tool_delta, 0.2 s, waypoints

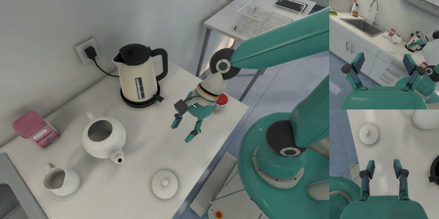R 60 461 228, -37 87 -32, -65 0 76, 50. L 358 345 -212, -94 11 32, 27 -33 91, 96. Camera 1498, 1 83 56, 100 -1 0

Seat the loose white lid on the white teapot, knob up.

R538475530502501496500 L500500500
